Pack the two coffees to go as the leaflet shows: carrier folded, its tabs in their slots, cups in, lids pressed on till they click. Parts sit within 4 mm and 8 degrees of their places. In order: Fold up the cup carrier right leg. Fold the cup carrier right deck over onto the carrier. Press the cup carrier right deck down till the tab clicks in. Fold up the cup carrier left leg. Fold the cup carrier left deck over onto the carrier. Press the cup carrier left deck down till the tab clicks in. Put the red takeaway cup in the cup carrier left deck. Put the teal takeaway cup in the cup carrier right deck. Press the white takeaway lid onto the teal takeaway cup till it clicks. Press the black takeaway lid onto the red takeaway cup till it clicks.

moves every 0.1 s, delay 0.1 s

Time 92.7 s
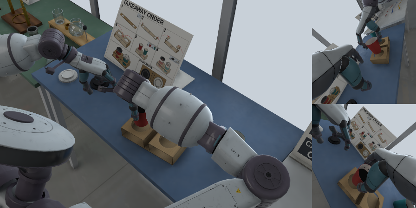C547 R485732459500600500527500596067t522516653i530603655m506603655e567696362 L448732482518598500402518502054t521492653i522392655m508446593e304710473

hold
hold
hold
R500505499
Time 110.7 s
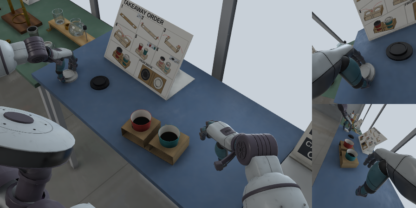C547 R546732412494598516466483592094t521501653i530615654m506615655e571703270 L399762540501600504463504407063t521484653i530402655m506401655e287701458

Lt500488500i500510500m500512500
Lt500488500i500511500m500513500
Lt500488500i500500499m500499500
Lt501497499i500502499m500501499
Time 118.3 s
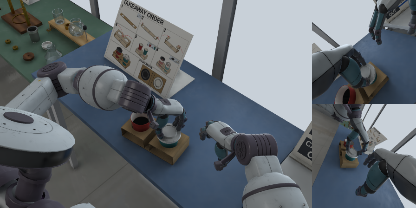C547 R546732412494598516466483592094t521501653i530615654m506615655e571703270 L512740439502600501418502442051t521480653i530410655m506408655e404726491

L499497500
L500495500
L500494500
Lt500498500i500502500m500501500
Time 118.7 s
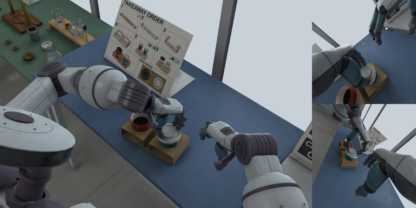C547 R546732412494598516466483592094t521501653i530615654m506615655e571703270 L511738439503600501418503442050t521479653i530410655m506409655e404725491

hold
Li500502500m500501500
Lt500496500i500505500m500505500
Lt500492500m500505500
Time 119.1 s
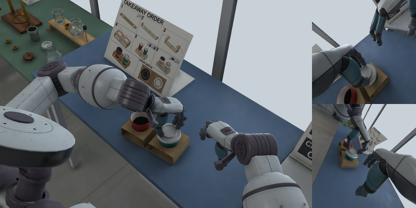C547 R546732412494598516466483592094t521501653i530615654m506615655e571703270 L511738439503600502418503442047t522478653i530412655m506410655e404725491

Lt500494500m500505500
Lt500496500m500500499
L500499500t500501500i500494500m500497500
L500493499t500506500i500491500m500493500
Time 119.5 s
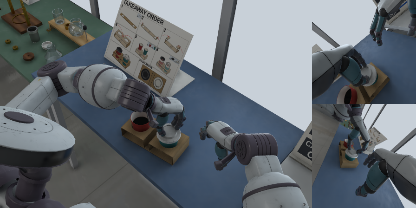C547 R546732412494598516466483592094t521501653i530615654m506615655e571703270 L511738439503600502418503442037t522472653i530416655m506413654e404725491

L498486502t500510500i500488500m500490500
L492484510t500511500i500489500m500490500
L484486520
L474491531e461494509
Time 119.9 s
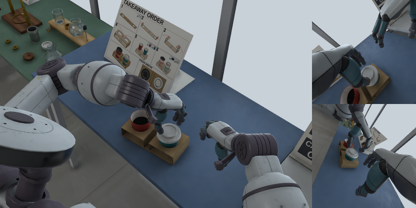C547 R546732412494598516466482592094t521501653i530615654m506615655e571703270 L509732442503600502418503442059t522482653i530403655m506402655e400722492

L467495540t500501500e448496509
L464498543500497500500e445499507
L464500543500495500500e447500504
L465501543500494501500e448499502
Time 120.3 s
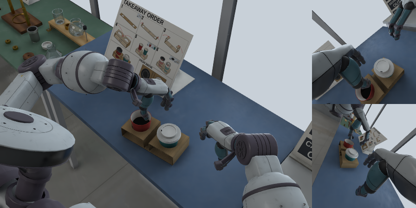C547 R546732412494598516466482592094t521501653i530615654m506615655e571703270 L497730456503600502419504441063t521484653i530401655m506400655e383721495

L465499543500493501500e449497500
L464499542500493500500e451497497
L464500542500493500500e451497495
L465501543500494501500e452496494
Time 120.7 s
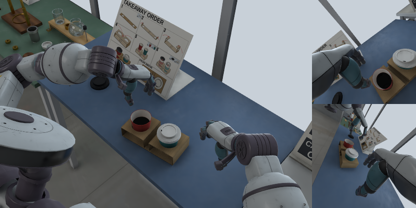C547 R546732412494598516466482592094t521501653i530615654m506615655e571703270 L480730476503600502426503433063t521484653i530401655m506400655e356720494

L465500543500494501500e455494492
L465501543500493500500e456495490
L464499543500493500500e458494489
L464499542501494500500e461493488
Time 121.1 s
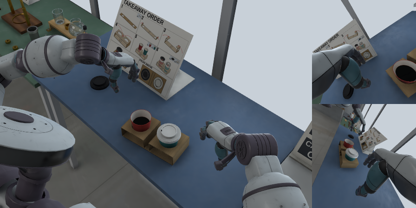C547 R546732412494598516466482592094t521501653i530615654m506615655e571703270 L465730494502600502433503426063t521484653i530401655m506400655e338718489

L465500542501494500500e464493488
L465500542500493500500e465493487
L465501543500493500500e469493487
L465505542501493500500e469493486
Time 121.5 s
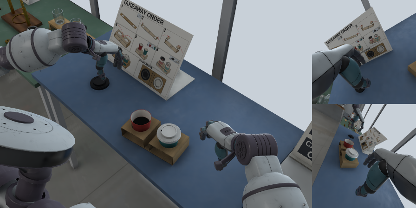C547 R546732412494598516466483592094t521501653i530615654m506615655e571703270 L452730510502600502439502421063t521484653i530401655m506400655e326716485

L467513539501494500500
L474527531500494500500
L482541522500494501500
L491547511501494501500
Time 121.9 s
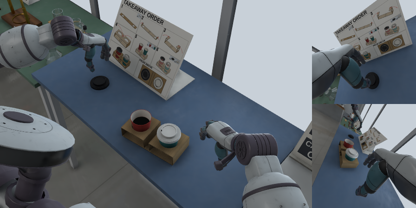C547 R546732412494598516466482592094t521501653i530615654m506615655e571703270 L438736526502600502446502416063t521484653i530401655m506400655e315714480

L497544504501495500500
L500534500
L500521499
L500510499
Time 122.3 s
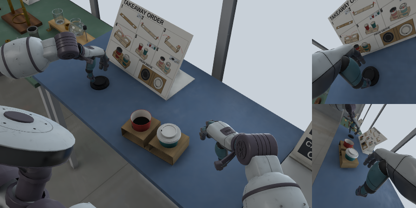C547 R546732412494598516466483592094t521501653i530615654m506615655e571703270 L436754529501600502452502412063t521484653i530401655m506400655e311718477

hold
hold
L500501500
L500505500e500498500
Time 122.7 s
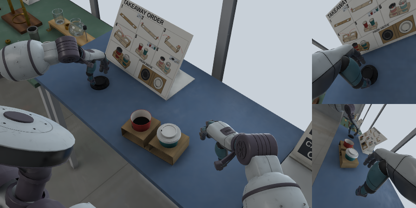C547 R546732412494598516466483592094t521501653i530615654m506615655e571703270 L436756528501600502452503412063t521484653i530401655m506400655e311719477

L501511499e499499500
L501513499
L501514499
L500511500
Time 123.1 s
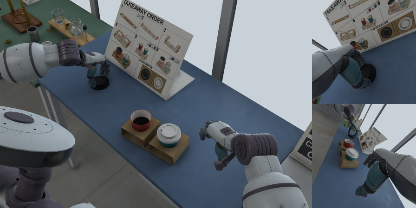C547 R546732412494598516466483592094t521501653i530615654m506615655e571703270 L436761528501600502452503412063t521484653i530401655m506400655e311719476

L500509499
L500505499
L500505500
hold
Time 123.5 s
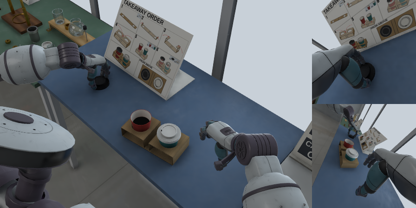C547 R546732412494598516466483592094t521501653i530615654m506615655e571703270 L436763528501600503452504412064t521484653i530400655m506400654e310720476

hold
L500503500t500498500i500502499m500501500
L500502500t500494500i500506499m500505500
Lt500491500i500501500m500508501
Lt500488500i500499500m500511500
Lt500489500m500499500
Lt500501500i500501500m500501500
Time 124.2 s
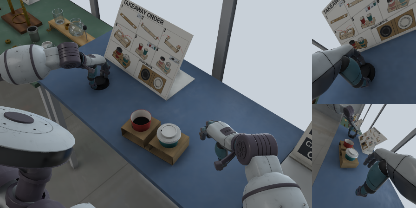C547 R546732412494598516466483592094t521501653i530615654m506615655e571703270 L436762528501600503452503412055t521479654i530402654m505404655e311719476

Lt501498499i500504500m500502499
Lt501497499i500505500m500505499
hold
Lt501495500
Lt501494500
hold
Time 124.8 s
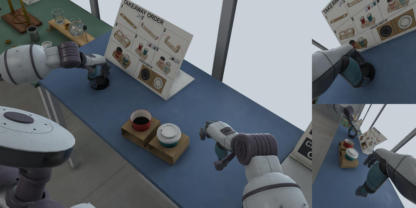C547 R546732412494598516466483592094t521501653i530615654m506615655e571703270 L436762528501600502452503412054t521478653i530404654m505404654e311720476

L500502500
L500501500
L500498500
L500495500
L500490500
L500483499
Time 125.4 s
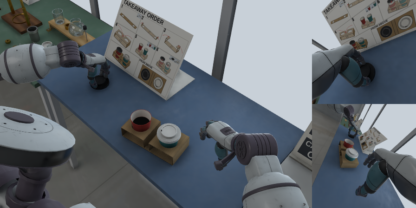C547 R546732412494598516466483592094t521501653i530615654m506615655e571703270 L436761528501600502452503412054t522478654i530405654m505404654e311719476

L500476499
L500467500
L501460499
L503455496500502500500e508489506
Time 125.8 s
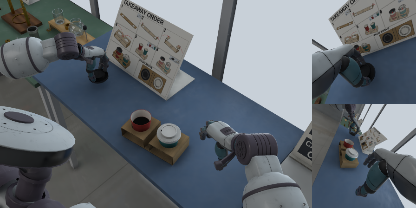C547 R546732412494598516466483592094t521501653i530615654m506615655e571703270 L436749528501600503452503412054t522478654i530405654m505404654e311718477

L507454490500504500500e512489508
L515461479500505500500e517493510
L524474468500504501500e523499513
L529486462500504501500
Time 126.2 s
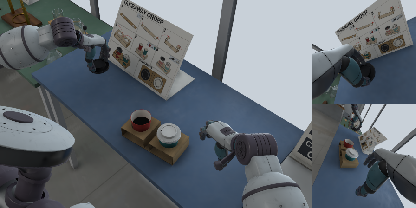C547 R546732412494598516466483592094t521501653i530615654m506615655e571703270 L441732522502600503447503415054t522478654i530405654m505404654e316714480

L531496459499504500500
L531500458499505500500
L530500458500505500500
L531500458500504500500e533504512
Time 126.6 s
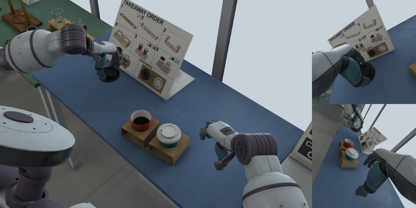C547 R546732412494598516466483592094t521501653i530615654m506615655e571703270 L454730504502600503442503419054t522478654i530405654m505404654e328716486

L531501458499504500500
L531500458499505500500
L531501458500505500500
L531500458500504500500e544503510
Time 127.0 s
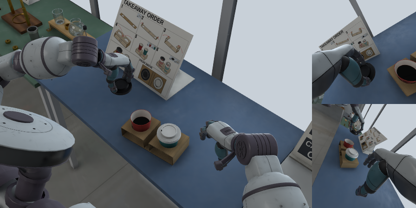C547 R546732412494598516466483593094t521501653i530615654m506615655e571703270 L467730487502600502437503422054t522478654i530405654m505404654e343719491

L531500458499504500500
L529500460499505500500
L527501463500505500500
L522503470500504500500
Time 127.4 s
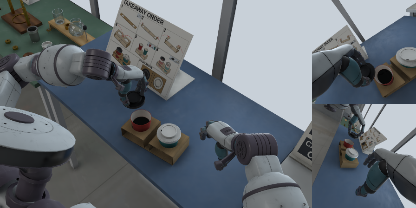C547 R546732412494598516466483593094t521501653i530615654m506615655e571703270 L480730469502600502432503427054t522478654i530405654m505404654e362720494

L517505476500503500500
L510506485
L505506493500501500500e507500499
L502504497
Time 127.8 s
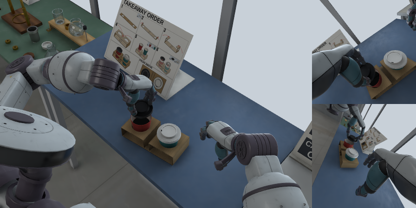C547 R546732412494598516466483592094t521501653i530615654m506615655e571703270 L486732461502600503430503429054t522478654i530405654m505404654e374722495

hold
L500500500
hold
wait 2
L498504495
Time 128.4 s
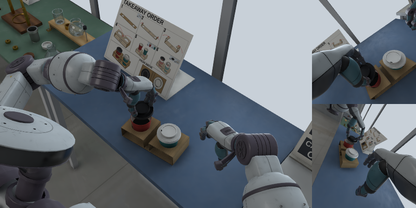C547 R546732412494598516466483592094t521501653i530615654m506615655e571703270 L486733460502600502429503429054t522478654i530405654m505404654e374722495

L496508491
L497510493
L499510498
L500510500
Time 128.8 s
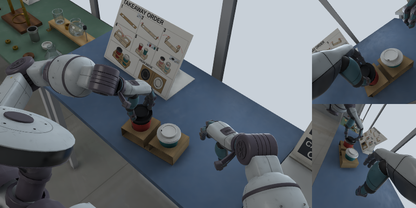C547 R546732412494598516466483592094t521501653i530615654m506615655e571703270 L485736458502600503429503429054t522478654i530405654m505404654e374724494

L500509500
L500507500
L500506500t499494499i500503500m501504500
L500505500
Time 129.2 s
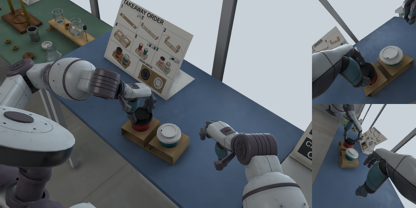C547 R546732412494598516466483592094t521501653i530615654m506615655e571703270 L485739458502600502429503429054t522478654i530405654m505404654e373726494

L500504500t500495499i500503500m500504500
hold
hold
L500507500t500496500i500502500
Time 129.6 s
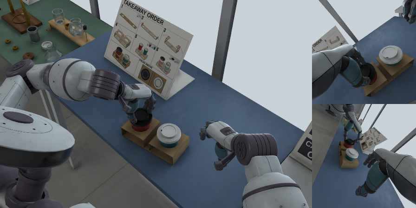C547 R546732412494598516466483592094t521501653i530615654m506615655e571703270 L485740458502600502429503429051t522477653i530406655m505406655e373726494

L500511500t500497500i500501500m500503500
L500515500
L500519501t500498500
L500520501i500500499m501502500
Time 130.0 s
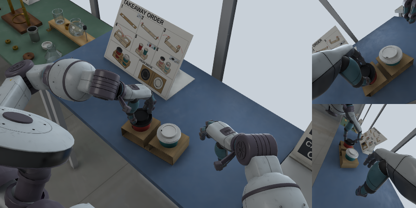C547 R546732412494598516466482592094t521501653i530615654m506615655e571703270 L485740458502600502429503429051t521477653i530406655m505406655e373727494

L500519501t500499500
L500514501
L500508501e497500500
L500504500i500500501e499498500
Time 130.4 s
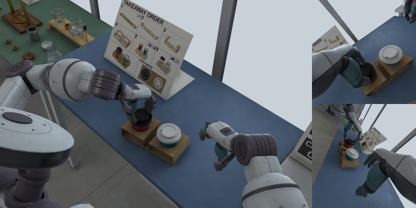C547 R546732412494598516466483592094t521501653i530615654m506615655e571703270 L485740458502600502429502429052t522477653i530405654m506406654e373727494

L500500500m500502500e497498501
L500498500
L500496500
L500495500
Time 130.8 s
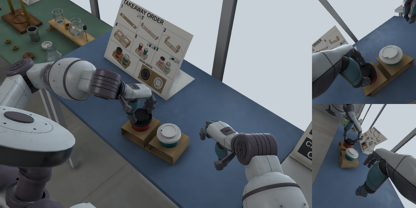C547 R546732412494598516466483592094t521501653i530615654m506615655e571703270 L485740458502600502429503429052t522478653i530405655m506406655e373726494

L500495500
L500497500
hold
Lt500498500i500504500m500503500
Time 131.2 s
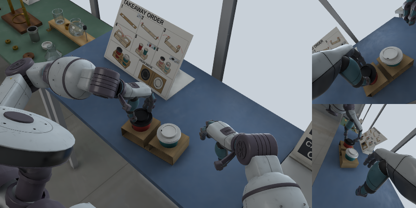C547 R546732412494598516466483592094t521501653i530615654m506615655e571703270 L485738458502600502429503429050t522477653i530405655m506408654e373725494

Lt500495500i500507500m500505500
Lt500491500i500510500
Lt500497500i500506500m500505500
Lt500497500i500505500m500505500
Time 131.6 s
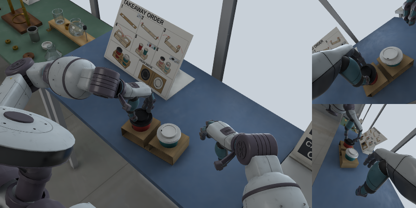C547 R546732412494598516466483592094t521501653i530615654m506615655e571703270 L485738458502600502429503429040t522472653i530412655m506412654e373725494

Lt500498500i500501500
L500498500t500503500i500495499m500495500
L500492500t500508500i500490499m500490500
L499485500t500511500i500488500m500488500e503489502
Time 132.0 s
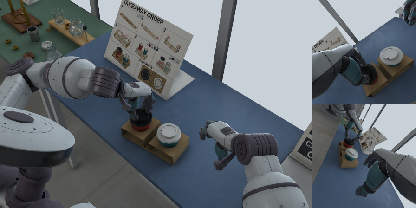C547 R546732412494598516466483592094t521501653i530615654m506615655e571703270 L485737458502600502429503429035t522470653i530414655m506415654e373725494

L497478500t500511500i500490500m500489500e499476504
L492473501e492468505
L481472503i500497500e481473504
L469475505e470483501
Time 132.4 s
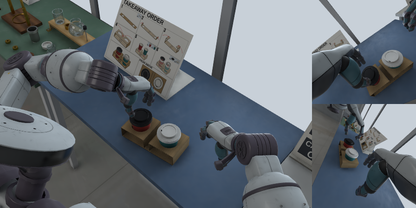C547 R546732412494598516466483592094t521501653i530615654m506615655e571703270 L484729458502600503429503429061t522482653i530401654m506401654e373716496

L460484507e458491498
L456492508e450495495
L454496508e445496492
L455496508
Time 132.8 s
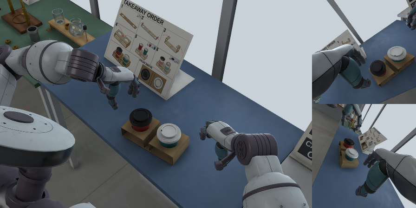C547 R546732412494598516466482592094t521501653i530615654m506615655e571703270 L468722460503600503429504429063t522483653i530400654m506400654e356711495

L459496507
L464497507
L474498505
L483499503
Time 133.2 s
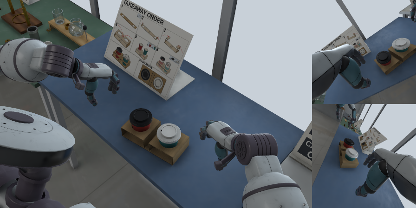C547 R546732412494598516466482592094t521501653i530615654m506615655e571703270 L451720463503600503429504429063t522483653i530400654m506400654e334709489

hold
hold
hold
L500500501
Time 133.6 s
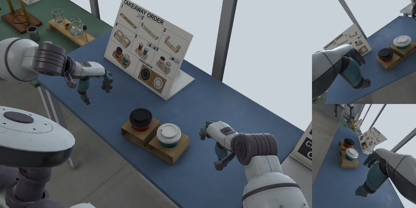C547 R546732412494598516466483592094t521501653i530615654m506615655e571703270 L447720464502600502429503429063t522483653i530400654m506400654e328708487

hold
hold
hold
hold
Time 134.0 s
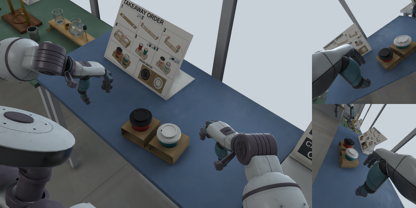C547 R546732412494598516466483592094t521501653i530615654m506615655e571703270 L446720464502600502429503429063t522483653i530400654m506400654e328708487

hold
hold
hold
hold
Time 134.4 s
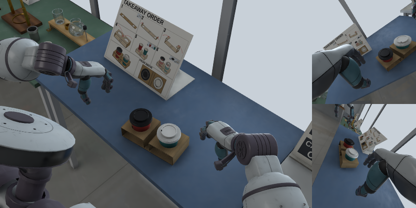C547 R546732412494598516466483592094t521501653i530615654m506615655e571703270 L446720464502600502429503429063t522483653i530400654m506400654e328708487

hold
hold
hold
hold
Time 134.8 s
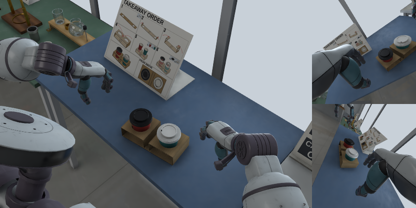C547 R546732412494598516466483592094t521501653i530615654m506615655e571703270 L446720464502600502429503429063t522483653i530400654m506400654e328708487

done
